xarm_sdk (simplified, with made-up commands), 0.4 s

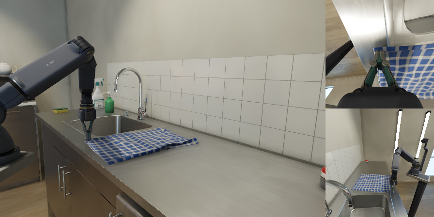R 198 430 935, -1 0 -100, 80 60 -1, 0. Camera 641 -544 1247, -9 98 -17, 100 9 2
arm.set_servo_cartesian([197.7, 430.3, 934.7, -179.7, -0.2, 126.8])
arm.set_gripper_position(0)

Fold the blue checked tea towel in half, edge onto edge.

arm.set_servo_cartesian([206.7, 419.7, 1004.9, -179.8, -3.5, 126.8])
arm.set_gripper_position(354)
